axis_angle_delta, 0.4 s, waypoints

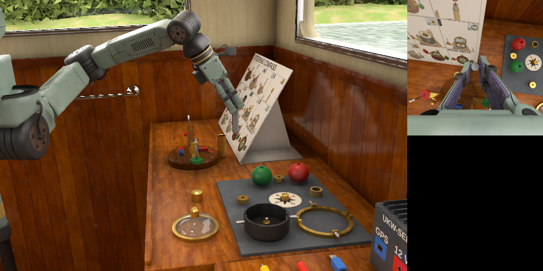R 771 76 1001, 51 -1 -86, -1 -100 0, 17. Base. Camera 437 -937 1266, 22 92 -32, 97 -25 -4

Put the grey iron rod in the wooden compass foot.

position: -2.4 5.9 -1.0; rotation: -0.09 0.07 0.99 0.4; gripper: 0.8
base: 0.0 0.0 0.0
